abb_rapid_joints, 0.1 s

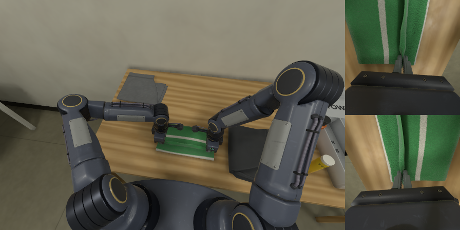R joints -8 51 -1 115 -42 28 -39, 377 -126 36, -9 0 -100, 100 -4 -9, 5. L joints 35 78 60 113 -91 79 -17, 388 112 36, -8 1 -100, -100 4 8, 4. Torso joints 577. Base. Head 8 55. Camera 45 10 780, 57 8 -82, 14 -99 0
T_ROB_R: MoveAbsJ [-8.4,51.0,-0.7,115.1,-41.8,28.1,-39.3], vmax, fine, tool0;
T_ROB_R: g_MoveTo 4.8;
T_ROB_L: MoveAbsJ [35.4,77.9,59.8,112.8,-91.3,78.5,-17.2], vmax, fine, tool0;
T_ROB_L: g_MoveTo 4.4;
Set_torso [577.3];
Set_base [0.0,0.0,0.0];
Set_head [8.0,54.9];

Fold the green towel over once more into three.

T_ROB_R: MoveAbsJ [-8.4,51.1,-0.7,115.5,-41.8,28.0,-39.2], vmax, fine, tool0;
T_ROB_R: g_MoveTo 2.2;
T_ROB_L: MoveAbsJ [35.6,77.9,59.8,112.8,-90.8,78.6,-17.4], vmax, fine, tool0;
T_ROB_L: g_MoveTo 2.5;
Set_base [0.0,0.1,0.0];
Set_head [7.8,55.0];
